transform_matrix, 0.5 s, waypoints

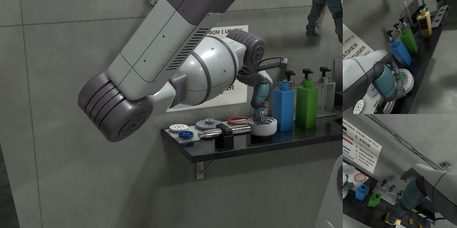R 528 -278 272, 0 0 -100, 100 0 0, 119, tips 21 -14 152, 30 130 154, 6 130 155. L 491 -46 56, -1 -4 -100, -76 65 -1, 10, tips 25 -35 134, 26 -77 135, 9 -55 79. Camera -813 755 532, 89 -36 -29, -38 -92 -2
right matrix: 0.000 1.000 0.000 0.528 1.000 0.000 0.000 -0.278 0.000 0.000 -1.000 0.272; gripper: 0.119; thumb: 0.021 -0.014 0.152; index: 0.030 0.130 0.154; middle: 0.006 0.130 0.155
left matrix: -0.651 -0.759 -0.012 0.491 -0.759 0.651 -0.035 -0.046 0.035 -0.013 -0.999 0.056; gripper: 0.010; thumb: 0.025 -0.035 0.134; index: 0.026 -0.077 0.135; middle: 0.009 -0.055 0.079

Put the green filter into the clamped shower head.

left matrix: -0.651 -0.759 -0.010 0.491 -0.759 0.651 -0.035 -0.045 0.034 -0.015 -0.999 0.051; gripper: 0.013; thumb: 0.025 -0.033 0.133; index: 0.026 -0.079 0.135
